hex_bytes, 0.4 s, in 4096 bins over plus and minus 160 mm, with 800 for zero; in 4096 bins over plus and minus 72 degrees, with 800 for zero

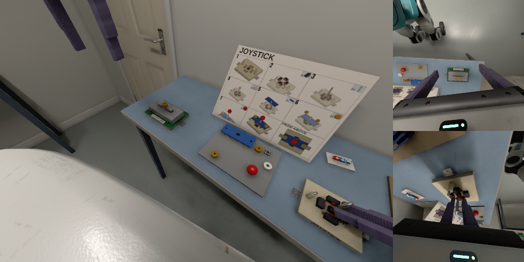R 375 390 74, -30 71 64, -91 0 -42, 22. L -241 115 364, 0 100 0, -89 0 45, 128. Base. Camera 444, 0 75 66, 100 0 0

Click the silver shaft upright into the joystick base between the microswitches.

7B27F47F7807A13802D42800800800800800800000800800800
